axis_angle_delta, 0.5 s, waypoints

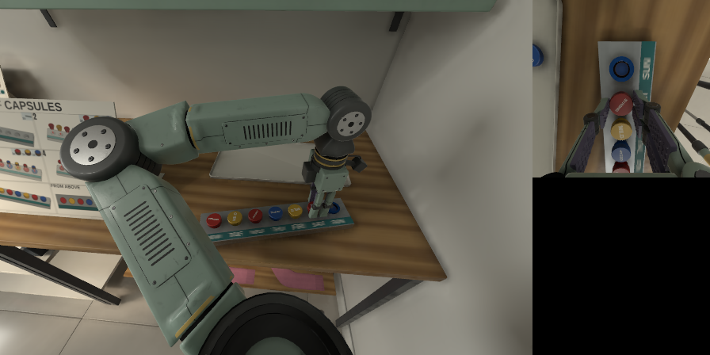R 550 -86 855, 1 0 -100, -97 -24 -1, 35. Base. Head 6 45. Camera 237 9 1246, 71 8 -70, 11 -99 0

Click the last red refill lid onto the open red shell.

position: 0.0 0.0 -0.2; rotation: 0.82 0.52 0.25 0.1; gripper: 4.7
base: 0.0 0.0 0.0
